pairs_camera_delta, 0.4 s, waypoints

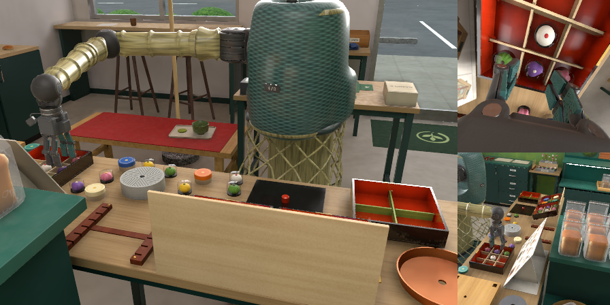R -551 13 1294, 1 91 42, 29 -41 87, 61. Base. Camera 1460, -1 -91 -42

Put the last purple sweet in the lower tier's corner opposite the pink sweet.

position x=+45 y=-3 z=-56 rotation rx=+0.3 ry=+2.0 rz=+0.9 grip=+1 | base forward=+0 left=+0 turn_left=+0.0
